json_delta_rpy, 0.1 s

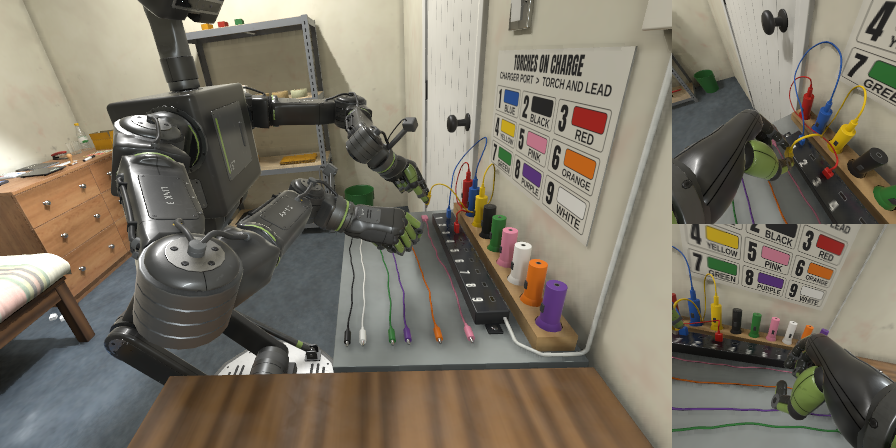R 449 -148 894, 40 31 -86, 91 -28 31, 11, tips 17 28 106, 18 65 108, 6 43 75, -10 40 66, -21 39 60. L 530 63 909, 54 -19 -82, -25 -97 6, 4, tips 12 -33 125, 15 -60 126, 7 -44 64, -10 -43 57, -22 -42 52. Base. Camera 396 -733 1241, -11 89 -44, 99 7 -11

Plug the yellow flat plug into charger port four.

{"right": {"position": {"x": -9.8, "y": -9.0, "z": -2.7}, "rotation": {"roll": -2.4, "pitch": 1.9, "yaw": 2.1}, "grip": 0.12}, "left": {"position": {"x": 1.8, "y": -10.5, "z": -1.5}, "rotation": {"roll": -0.4, "pitch": -0.4, "yaw": 0.6}, "grip": 0.00}}
